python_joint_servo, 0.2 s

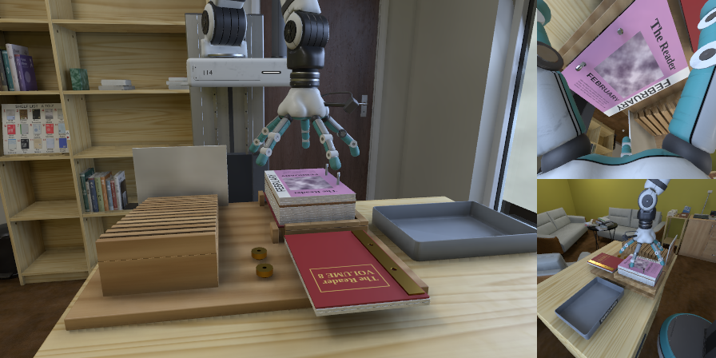R joints -20 38 114 -2 28 110, 503 161 148, 0 -2 -100, 4 -100 2, 158, tips 0 -117 127, 111 -36 129, 69 95 129, -70 96 129, -113 -37 128. Torso joints 866. Base. Camera 1215 17 303, -96 10 -26, 10 99 -1
arm.servo_j([-0.356, 0.657, 1.997, -0.042, 0.491, 1.924])
arm.gripper.move(0.158)
arm.move_thumb(0.000, -0.117, 0.127)
arm.move_index(0.111, -0.036, 0.129)
arm.move_middle(0.069, 0.095, 0.129)
arm.move_ring(-0.070, 0.096, 0.129)
arm.move_little(-0.113, -0.037, 0.128)
torso.move(0.866)
base.move(0.000, 0.000, 0.000)

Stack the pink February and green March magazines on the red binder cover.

arm.servo_j([-0.355, 0.699, 1.985, -0.044, 0.462, 1.925])
arm.move_thumb(0.000, -0.118, 0.127)
arm.move_index(0.113, -0.036, 0.128)
arm.move_ring(-0.070, 0.095, 0.129)
arm.move_little(-0.112, -0.036, 0.128)
